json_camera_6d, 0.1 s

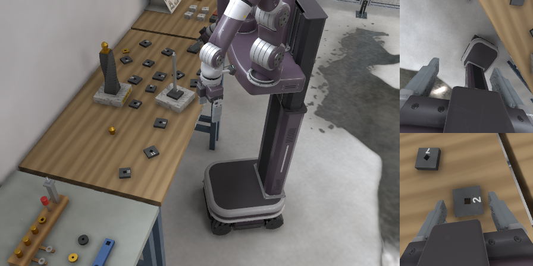R -21 -498 2170, -64 34 69, 37 -65 66, 76. L 33 -83 1361, -3 71 70, -43 -64 63, 94. Base. Camera 1224, 2 -71 -71
{"right": {"position": [-0.021, -0.498, 2.170], "rotation": [-0.672, -0.680, -0.292, 0.369, -0.650, 0.664], "gripper": 0.076}, "left": {"position": [0.033, -0.083, 1.361], "rotation": [-0.904, 0.285, -0.319, -0.427, -0.645, 0.634], "gripper": 0.094}, "base": [0.000, 0.000, 0.000]}

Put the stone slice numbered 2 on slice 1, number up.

{"right": {"position": [-0.022, -0.497, 2.175], "rotation": [-0.671, -0.684, -0.285, 0.385, -0.651, 0.654], "gripper": 0.076}, "left": {"position": [0.033, -0.083, 1.361], "rotation": [-0.904, 0.286, -0.319, -0.427, -0.645, 0.634], "gripper": 0.094}, "base": [0.000, 0.000, 0.000]}
